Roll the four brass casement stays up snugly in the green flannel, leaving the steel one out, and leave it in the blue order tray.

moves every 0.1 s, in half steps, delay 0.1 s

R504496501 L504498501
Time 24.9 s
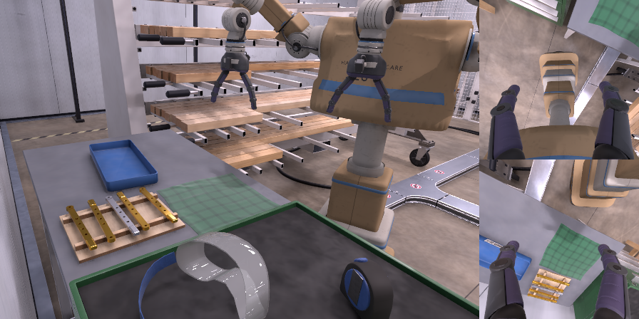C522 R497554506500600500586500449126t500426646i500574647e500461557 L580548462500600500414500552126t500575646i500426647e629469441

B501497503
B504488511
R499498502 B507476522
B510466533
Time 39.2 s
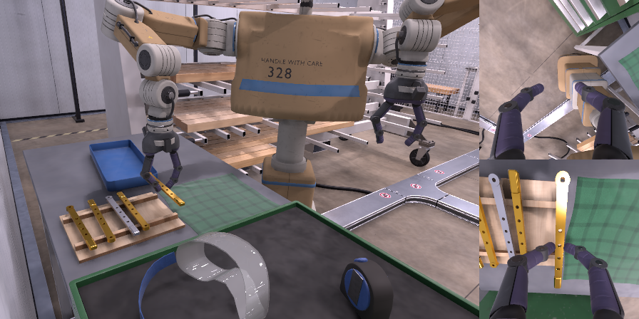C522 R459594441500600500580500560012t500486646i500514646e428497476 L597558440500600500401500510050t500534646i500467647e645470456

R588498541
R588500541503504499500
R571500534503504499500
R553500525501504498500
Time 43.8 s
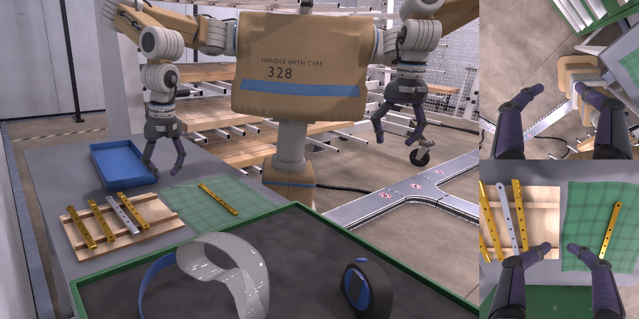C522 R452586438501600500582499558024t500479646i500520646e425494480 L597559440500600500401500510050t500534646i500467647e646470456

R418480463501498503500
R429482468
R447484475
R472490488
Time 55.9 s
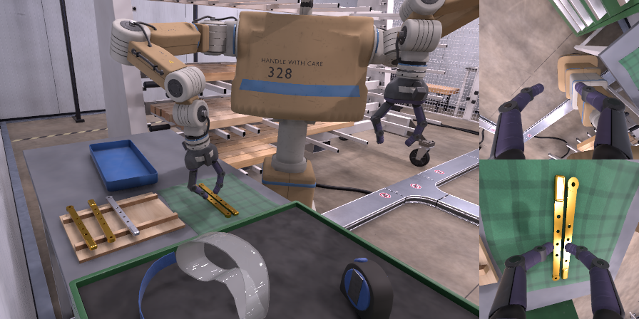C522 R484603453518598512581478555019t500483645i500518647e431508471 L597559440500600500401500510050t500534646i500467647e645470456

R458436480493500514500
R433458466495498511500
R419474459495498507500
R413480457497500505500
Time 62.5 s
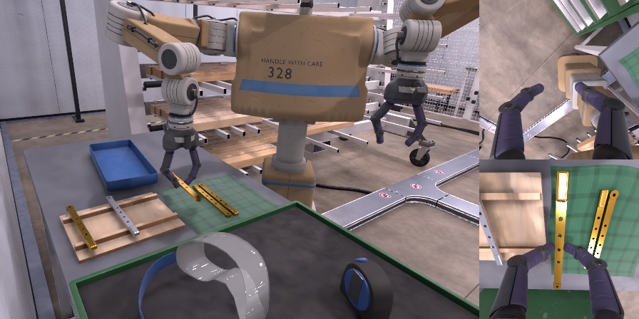C522 R471594445499600499583501556012t500486646i500514646e431501472 L597559440500600500401500510050t500534646i500467647e645470456

R556498531
R532498520
hold
hold
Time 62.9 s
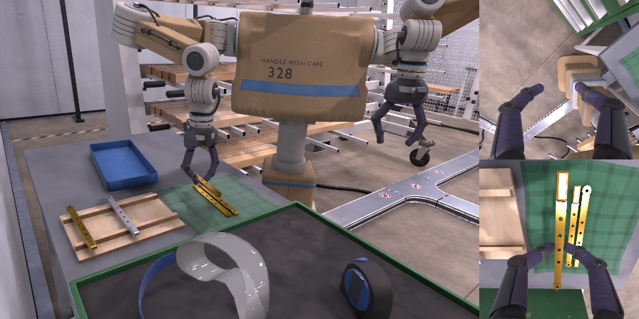C522 R478594449500600500583500556012t500486646i500514646e435502469 L597559440500600500401500510050t500534646i500467647e645470456

hold
hold
R502496501
R500498500
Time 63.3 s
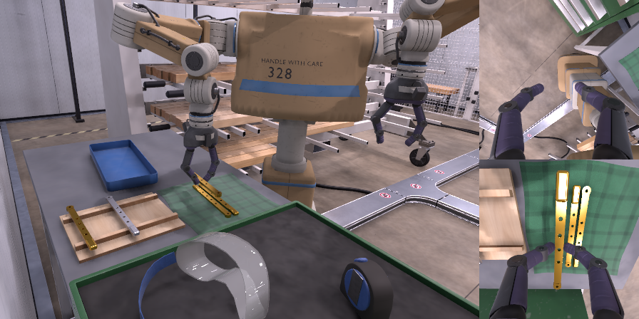C522 R478595449500600500583500556012t500486646i500514646e435502469 L597559440500600500401500510050t500534646i500467647e645470456

hold
hold
hold
R515508513
R531518522
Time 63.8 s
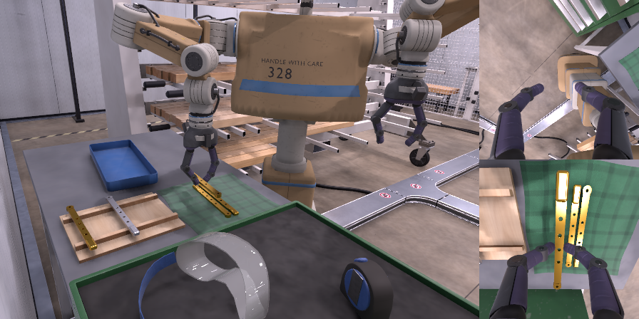C522 R478595449500600500583500556012t500486646i500514646e435503468 L597559440500600500401500510050t500534646i500467647e646470456

R543528530
R548532533
R536532525
R520530514
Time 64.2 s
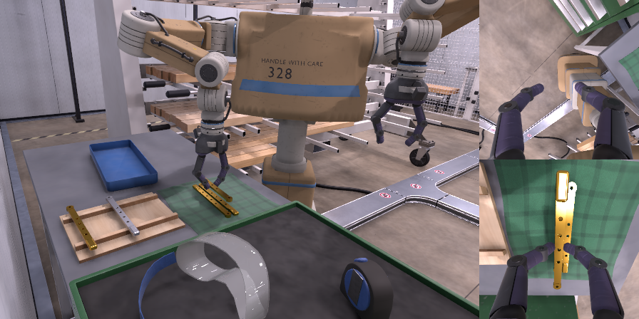C522 R486601454500600500583500556012t500486646i500514646e440507464 L597559440500600500401500510050t500534646i500467647e645470456

R507526507
R501520506t500511496i500483493
R499510502t500504499i500494498
Rt500499500i500501500
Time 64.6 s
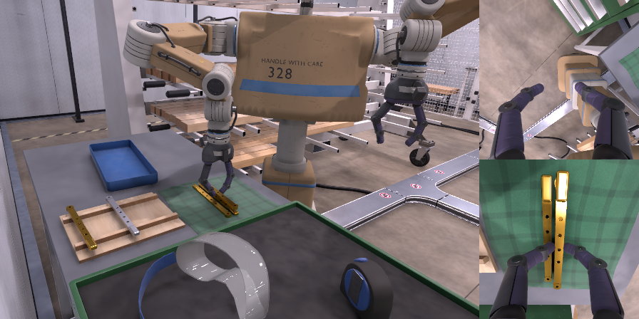C522 R489607456500600500583500556012t500486646i500514647e443512463 L597559440500600500401500510050t500534646i500467647e645470456

R501498503t500496500i500503500
hold
hold
hold
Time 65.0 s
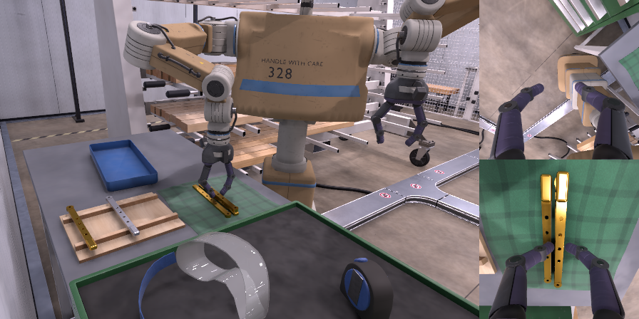C522 R489608456500600500583500556018t500483645i500517647e443512463 L597559440500600500401500510050t500534646i500467647e645470456

hold
R499478502
R497454501t500496501i500502500
R489436495t500498500e487448508
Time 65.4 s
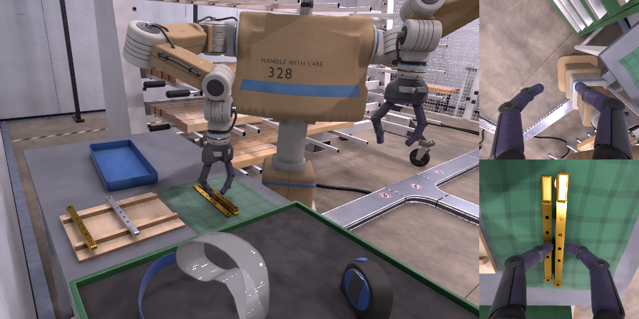C522 R488605456500600500583500556019t500482646i500518647e442509463 L597559440500600500401500510050t500534646i500467647e645470456

R473428486498498499500t500498500i500502500
R446446473495498497500
R424468459492498494500
R413480454490498493500
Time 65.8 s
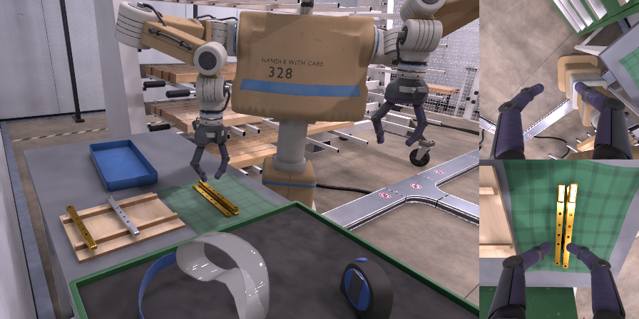C522 R482593452501600498583500556024t500480646i500520647e435501468 L597559440500600500401500510050t500534646i500467647e645470456

R413484454490498493500
R415486454489498495500
R415486454489498495500
R411484453489498495500
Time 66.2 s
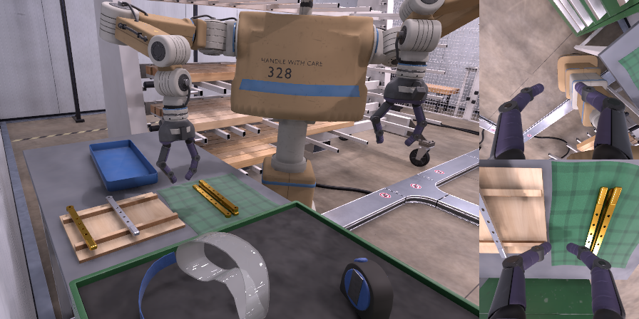C522 R463590441507599491582499558024t500479646i500520647e422501481 L597559440500600500401500510050t500534646i500467647e646470456

R415484454489498495500
R415484454489498495500e488496521
R414484453489498495500e496494509
R414484453489498495500
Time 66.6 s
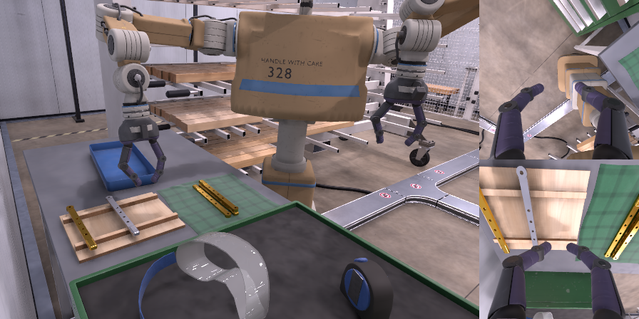C522 R442587429513598483581499559024t500479646i500520647e417501490 L597559440500600500401500510050t500534646i500467647e646470456

R414484453489498495500
R415484454489498495500
R417486455489498495500
R426488459491498496500 L503498502
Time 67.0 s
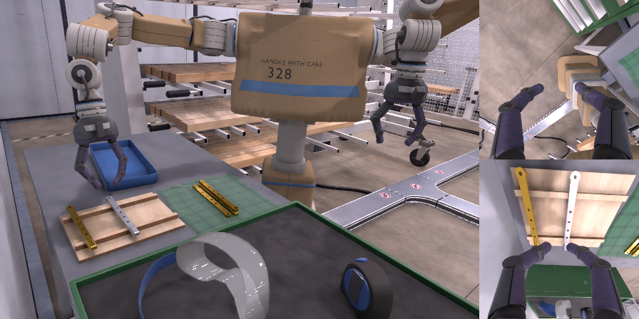C522 R422584418519595476579499561024t500479646i500520647e419502486 L597558440500600500401500510050t500534646i500467647e646470456

R441488466492498497500
R468490480
R490494493497500501500
hold
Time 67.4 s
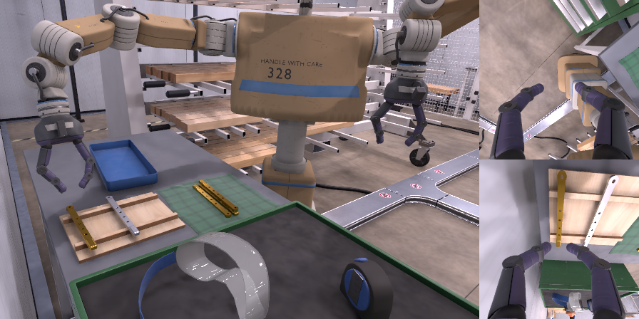C522 R412583411522594473578499562024t500479646i500520647e424503479 L597559440500600500401500510050t500534646i500467647e646470456

R504496505
hold
R505500503
R506520502
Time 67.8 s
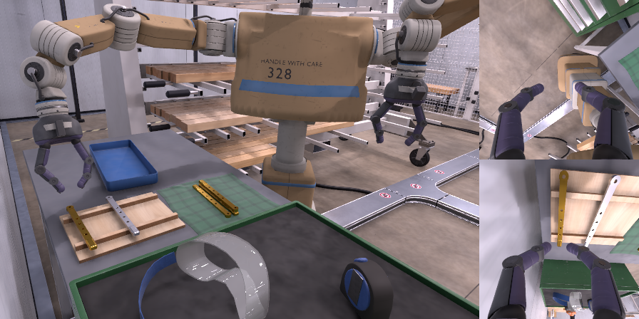C522 R412583411522593472579499562024t500479646i500520647e424503479 L597558440500600500401500510050t500534646i500467647e646470456

R509542501
R511560498
R511568498
R509560501
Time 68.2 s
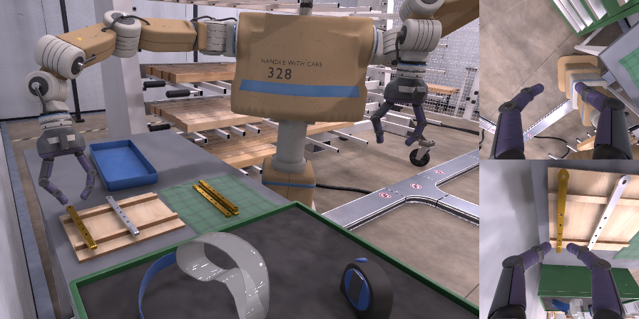C522 R413592411522594473578499562024t500479646i500520647e425508477 L597558440500600500401500510050t500534646i500467647e646470456

R506548502
R503538502
R502530504
R504514505
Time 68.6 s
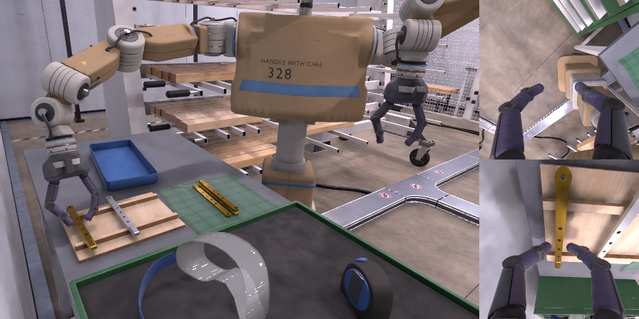C522 R414604410523594473579499562024t500479646i500520647e427517475 L597558440500600500401500510050t500534646i500467647e646470456

hold
R502496504
Rt500504500i500494499
hold
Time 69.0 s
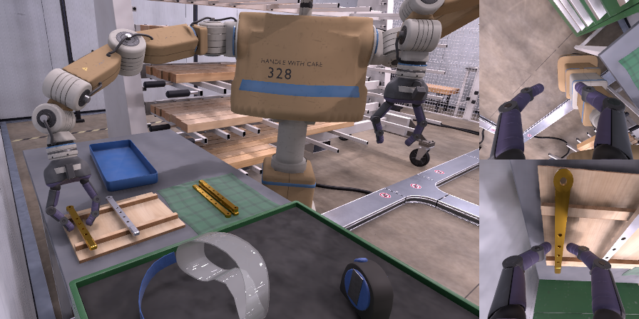C522 R413606410522593472579499562024t500479646i500520647e428518475 L597558440500600500401500510050t500534646i500467647e646470456

Rt500504501i500494500
Rt500504500i500500501
Rt500505500i500501500
Rt500505498i500491497
Rt500509496i500482492
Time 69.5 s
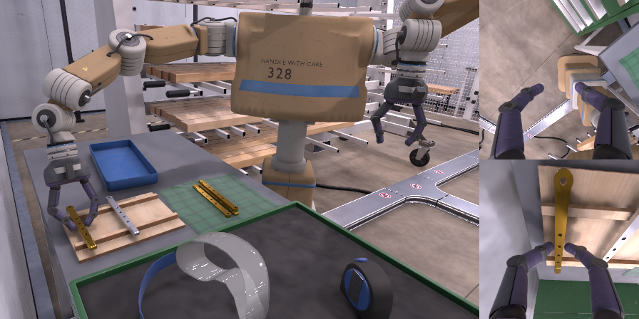C522 R413606410522594472579500562016t500484646i500517647e428518475 L597558440500600500401500510050t500534646i500467647e646470456

Rt500513493i500475488
Ri500477489
Rt500515494
hold
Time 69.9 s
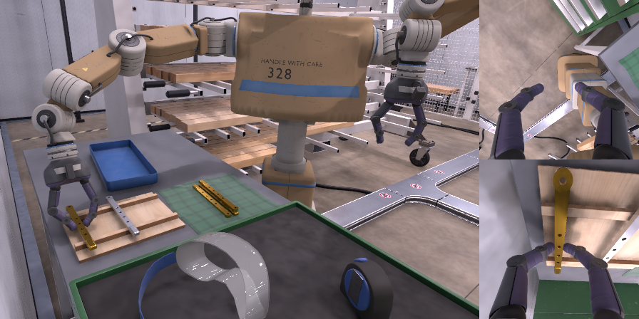C522 R413606410522594472579499562012t500485645i500514646e428518475 L597559440500600500401500510050t500534646i500467647e646470456

hold
hold
hold
R507492505
hold
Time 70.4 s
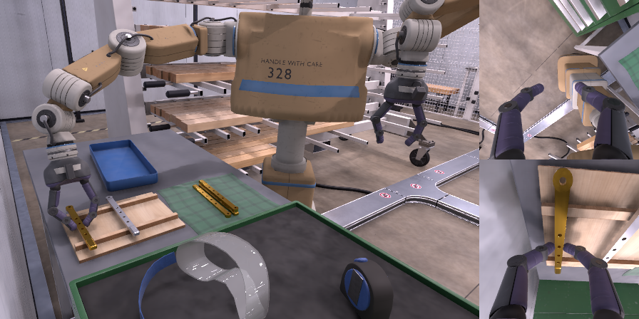C522 R413606410522594472579500562012t500485646i500514646e428518475 L597558440500600500401500510050t500534646i500467647e646470456

hold
hold
R504472505
R508448506
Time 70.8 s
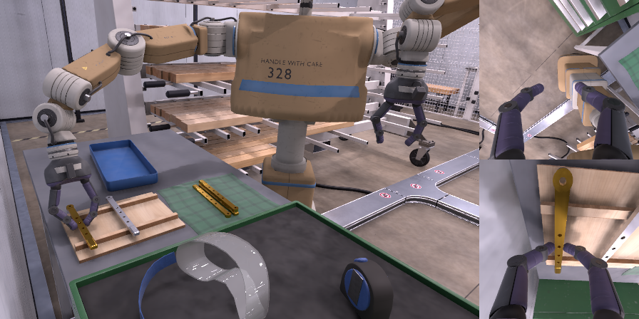C522 R414606410522593472579500562012t500485646i500514646e427518476 L597558440500600500401500510050t500534646i500467647e646470456

R527436517500502500500
R549442531501502498500
R570462546503502495500e462472552
R587486553505502493500e471490548
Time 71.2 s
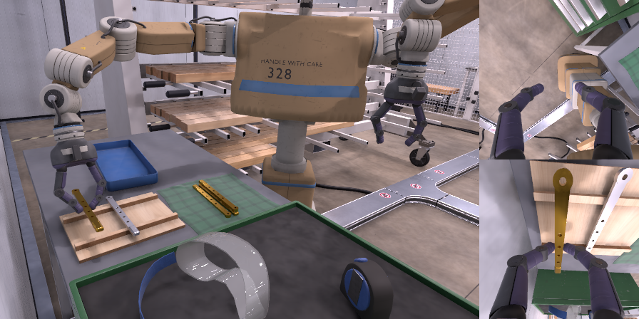C522 R419595413522594472579500561012t500485646i500514646e420509484 L597558440500600500401500510050t500534646i500467647e646470456

R595496556505502493500e476498542
R594498558505502493500
R595496556503502492500
R594500558505502493500
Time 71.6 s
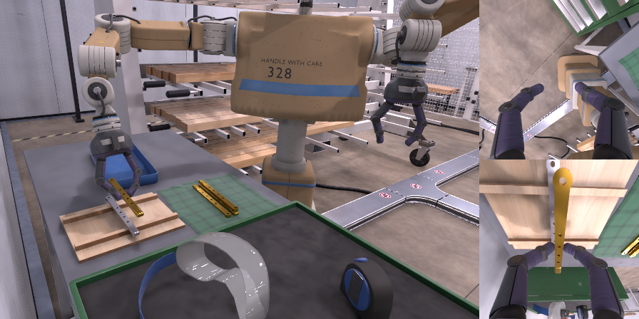C522 R438593425524593474581495559012t500485646i500514646e414508494 L597558440500600500400500510050t500534646i500467647e646470456

R594500558505502493500
R594500558505502493500
R595498556505502493500
R591498555505502493500
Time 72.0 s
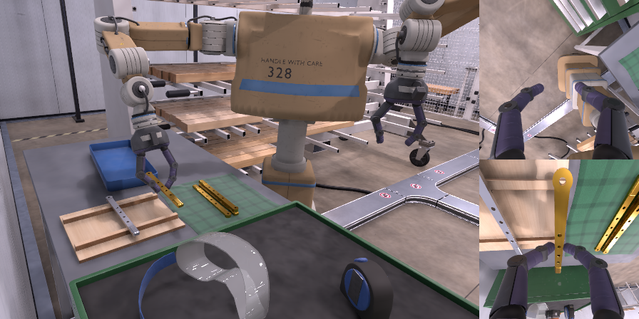C522 R458594437527593476582491557012t500485646i500514646e412509498 L597558440500600500401500510050t500534646i500467647e646470456

R579498547505502493500e509502480
R565498540503502495500e510502478
R537498523e504500488
R513498509
